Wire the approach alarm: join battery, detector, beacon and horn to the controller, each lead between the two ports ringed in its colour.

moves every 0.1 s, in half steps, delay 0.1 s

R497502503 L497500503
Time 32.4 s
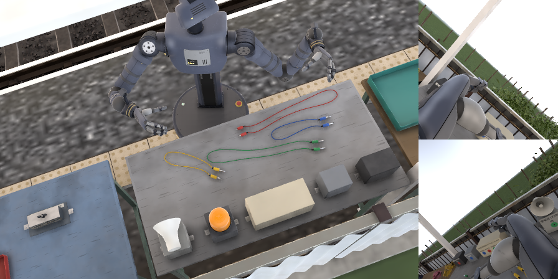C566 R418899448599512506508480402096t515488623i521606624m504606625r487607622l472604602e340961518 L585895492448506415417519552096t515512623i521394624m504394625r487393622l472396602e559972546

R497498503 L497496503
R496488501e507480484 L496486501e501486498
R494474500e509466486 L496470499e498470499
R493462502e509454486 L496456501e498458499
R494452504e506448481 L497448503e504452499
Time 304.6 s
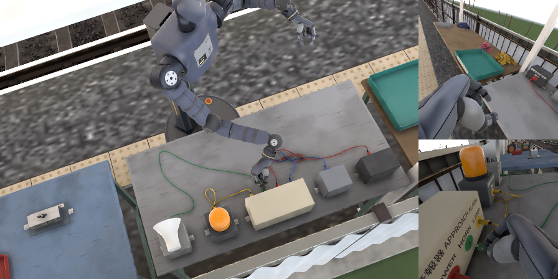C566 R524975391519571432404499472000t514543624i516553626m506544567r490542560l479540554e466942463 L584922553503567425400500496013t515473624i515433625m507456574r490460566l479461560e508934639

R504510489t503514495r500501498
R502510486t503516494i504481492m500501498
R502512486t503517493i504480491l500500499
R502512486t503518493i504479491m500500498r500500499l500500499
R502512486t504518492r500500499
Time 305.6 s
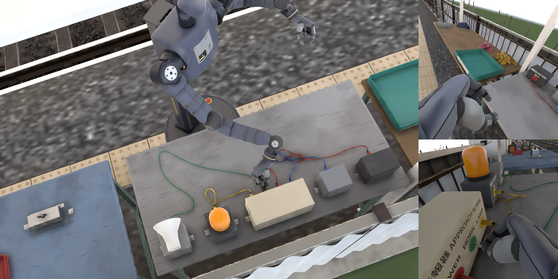C566 R525974389519571432404499472000t514543624i518552626m506545564r490543557l478542552e468940460 L584922554503566425400500496013t515473624i515433625m507456574r490460566l479461560e511934638

Rr500498503
Rt502507498i501491497r500499502l500499502
Rt502508497i501489496
Rt502509497i501488496
R501514492i502488495l500501500
R501508496t502504498i501493497m500500501r500500501l501500501
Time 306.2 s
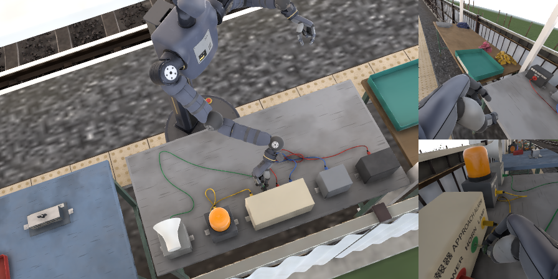C566 R525974388519571432404500472000t513543624i516553626m506544568r490541560l478540555e468939460 L584922554503566425400500496013t515473624i515433625m507456574r490460566l479461560e511934638

R499502502t502494500i500505499m500500504r500499503l501499502
R499502504t502487501i499512500m500500506r500499505l500499504
R498504506t501487501r500499505l500499504
R495506515i499509500r500500502l500500502
R493506527i499504500m500500501r500500501
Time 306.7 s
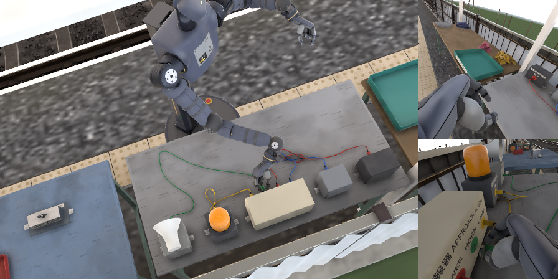C566 R524975388519572433404500472008t515531625i516563626m507544573r490540566l479539559e467941461 L584922551503567426400500497013t515473624i515433625m507456574r490460566l479461560e510934638

R492500544
R490496551
R490498545
R491506527
R494510506
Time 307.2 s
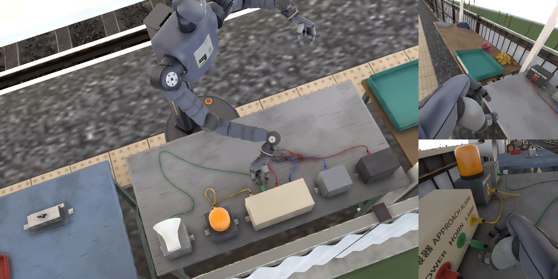C566 R522976396519571433404500472011t515529625i515565625m507544574r490540566l479539559e463945466 L584922553503567426400500496013t515473624i515433625m507456574r490460566l479461560e508934639

hold
hold
hold
hold
R498498506
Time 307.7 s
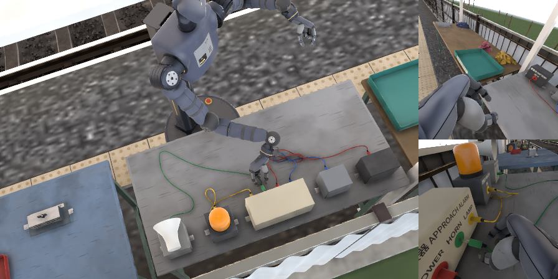C566 R522977396519571433404500472011t515529625i515565625m507544574r490540566l479539559e463946466 L584922552503567426400500496013t515473624i515433625m507456574r490460566l479461560e509934638

hold
hold
hold
hold
hold
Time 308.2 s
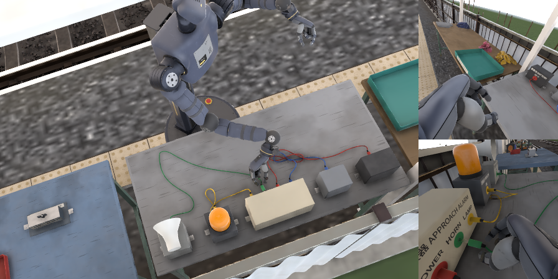C566 R522977397519571433404500472011t515529625i515565625m507544574r490540566l479539559e463946467 L584922553503567426400500496013t515473624i515433625m507456574r490460566l479461560e508934639

hold
hold
hold
hold
R499496510
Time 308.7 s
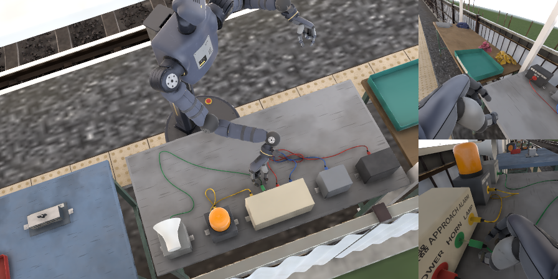C566 R522977396519572433404500472011t515529625i515565625m507544574r490540566l479539559e463946467 L584922552503567426400500496013t515473624i515433625m507456574r490460566l479461560e508934639

hold
hold
hold
R498502499t500507500i500495500
R498504499
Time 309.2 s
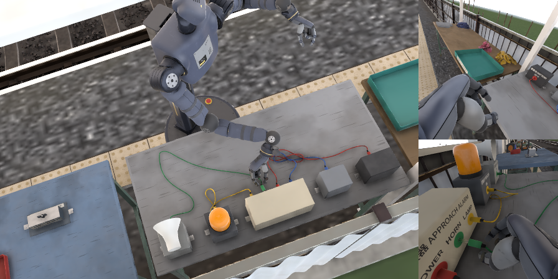C566 R522977397519572433404500472011t515529625i515565625m507544574r490540566l479539559e463946467 L584922552503567426400500496013t515473624i515433625m507456574r490460566l479461560e507934639

Rt500507500i501495500
Rt500506500i501494500
R500500500t500505500i501495500
Rt500505500i500495500
Rt500505500i500494500
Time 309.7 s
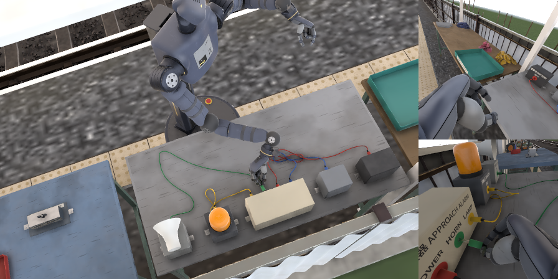C566 R522978396519571433404500472000t515539625i516557626m507544574r490540566l479539559e463946467 L584922552503567426400500496013t515473624i515433625m507456574r490460566l479461560e507934639

hold
Rt500506498i501494498
R499498504t501514495i502487495m500500497r500501498l500500498
R499492502t502520492i504481492r500500497l501500497
R502486501t502521491i504479491m500500497
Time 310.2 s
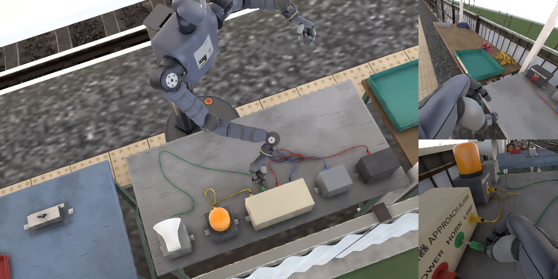C566 R522978396519571433404500472000t515542625i516553626m507544573r490540565l479539559e463946467 L584922552503567426400500496013t515473624i515433625m507456574r490460566l479461560e508934639

R504490495m500500497r500500497l501501497
R504498489m500500497r500500497
R505500485t502516493i503484493m500500497l500500498
R505500485t502507497i502493497m500500497r500500497l500500498
R504500489t501503499i501497499m500500497l500500498
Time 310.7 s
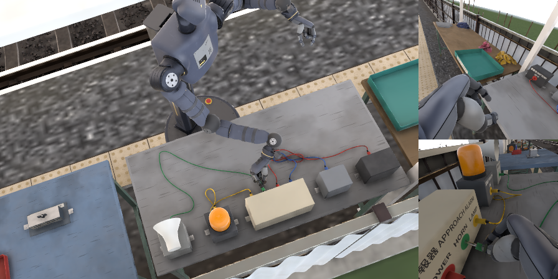C566 R523976393519571433404500472000t514543624i516552626m507544568r491540561l479540554e464944465 L584922552503567426400500496013t515473624i515433625m507456574r490460566l479461560e508934639

R502502494t501503498r499501498l500501499
R501502498t500503498i500497499r499502500
R500500500m500500501l500501501
R501500498m500500502r500501501l500500501
R501500498r500500501l500500501
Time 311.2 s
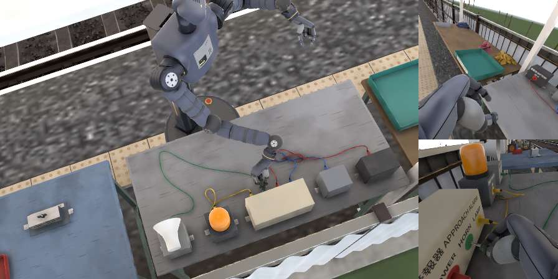C566 R524976391519571433404500472000t514542624i517553626m507544566r490542559l478541553e466943464 L584922552503567426400500496013t515473624i515433625m507456574r490460566l479461560e508934639

R501500498t501503499i501497499
R501498498m500500501
R499498497l501500501
R499500497
R499500497
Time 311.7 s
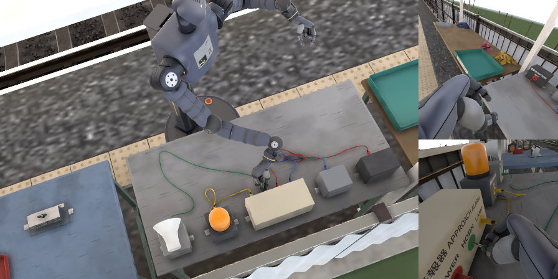C566 R524976389519571433404500472000t515542624i517553626m507544568r490542560l478541554e467942463 L584922552503567426400500496013t515473624i515433625m507456574r490460566l479461560e507934639

R501500498
R501500498
R501500498t500507498i500494498r500500501
R501500498t501511496i501489496m500500499r500500499l500500499
R501500498t501509497i501491497m500500497r500501497l500500498
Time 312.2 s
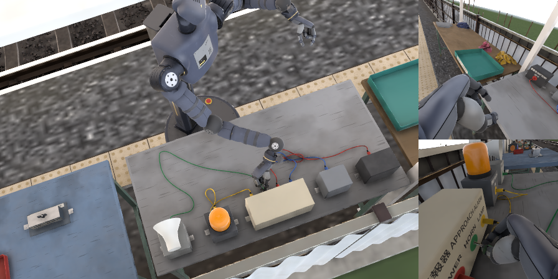C566 R525976388519572433404500472000t515542623i517553626m507544568r490542561l479541555e467941462 L584922552503567426400500496013t515473624i515433625m507456574r490460566l479461560e507934639

R499498497
R499498497t501509498m500500497l500501498
Ri501491497m500501498r500501498l500501498
Rt501512497i501489496m500501498
Rt502514495i502486494
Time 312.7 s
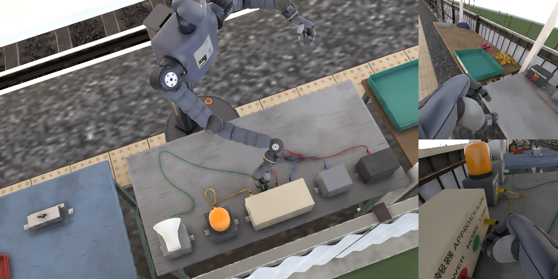C566 R525976387519571433404500472000t514543624i517553626m507544564r490543557l478542552e468940462 L584922552503567426400500496013t515473624i515433625m507456574r490460566l479461560e507934639

Rt502516494i502484493
hold
Rt503515494
R497494510t503512495i502487495
R496482520t503501498i501497498m500499504r500498504l501499503
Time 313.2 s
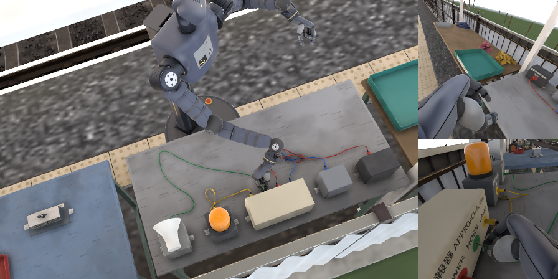C566 R525976387519571433404500472000t513544624i516553626m507545563r490543556l478542551e468940462 L584922552503567426400500496013t515473624i515433625m507456574r490460566l479461560e507934639

R492478537t502488500i499509500m500497506r500496505l501497505
R488480557t501484501i498513500m500499506r500498505l500498505
R485488565
R488494555i499507500m500500502r500500502l500500502e484512503
R493498535m500500502r500500502e489502488
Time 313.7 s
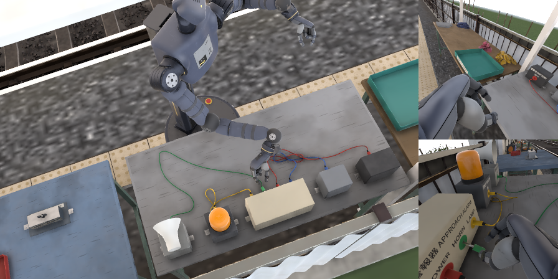C566 R523972399520572433404500472010t515529625i515565625m507543570r490540562l478539556e464945467 L584922552503567426400500496013t515473624i515433625m507456574r490460566l479461560e508934639

Rm500500502r500500502l501500502
Rm500500502r500500502
Rm499500502r500500502l500500502
Rm499500502r500500502
Rl500500501
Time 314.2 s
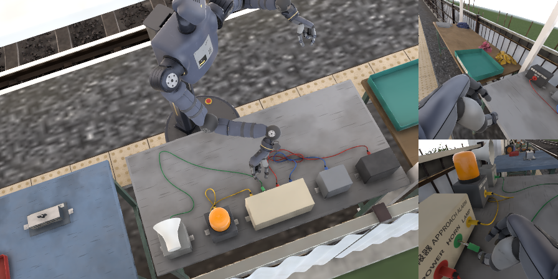C566 R522972401519571433404500472013t515527625i515566625m506543573r490540565l479539559e462946467 L584922552503567426400500496013t515473624i515433625m507456574r490460566l479461560e507934639

R499500504
R499502502
hold
hold
hold
R500504487494498498500
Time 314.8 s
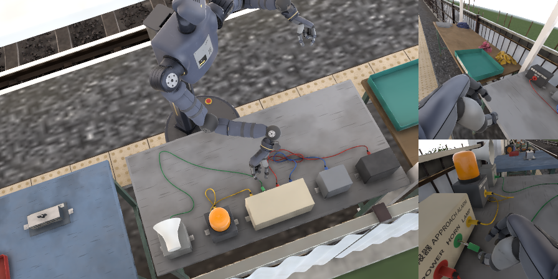C566 R522972401519571433404500472013t515527625i515566625m506543574r490540566l479539560e462946467 L584922552503567426400500496013t515473624i515433625m507456574r490460566l479461560e507934639

R500510473489498496500
R500522466483496494500
R502532469479494493500
R499534477483496494500
R500530487490498497500
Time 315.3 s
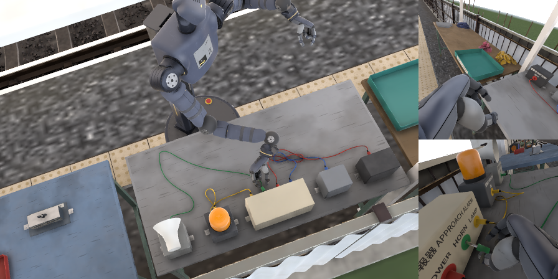C566 R523977393524561425405500469013t515527625i515566625m506543574r490540566l479539560e461946465 L584922552503567426400500496013t515473624i515433625m507456574r490460566l479461560e507934639

R499524496
R500520500
hold
R499502504
hold
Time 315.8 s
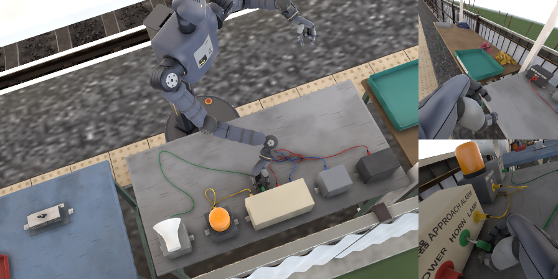C566 R523982391525559423405500469013t515527625i515566625m506543574r490540566l479539560e461946465 L584922552503567426400500496013t515473624i515433625m507456574r490460566l479461560e507934639

hold
Rt500506499i500496500
R497500503t500507499
Ri500495500
Rt500504500i500495500
R499500502t500503500i500495500
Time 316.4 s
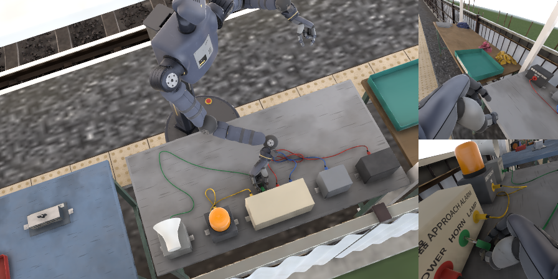C566 R523982391525559424405500469005t515533624i515563625m506543574r490540566l479539560e461946465 L584922552503567426400500496013t515473624i515433625m507456574r490460566l479461560e507934639

Rt500498500
Rt501505498i501494498r500500499l500500499
Rt501513495i502488495m500500497r500500497l501500497
Rt502519493i503484493
Rr500500497
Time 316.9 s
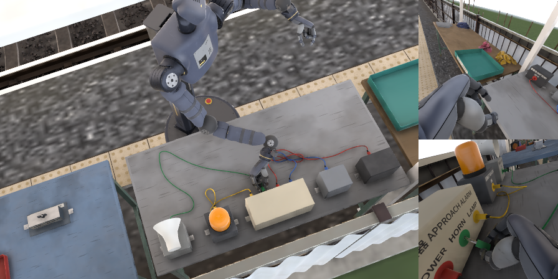C566 R523982391525559423405500469002t515534624i516559625m506543572r490540564l479539558e461946465 L584922552503567426400500496013t515473624i515433625m507456574r490460566l479461560e507934639

Rt502517494m500500497r500500497l501500497
hold
Rm500500497r500500497
Rm500500497r500500497l500500498
hold
Rm500500497r500501498l500501498
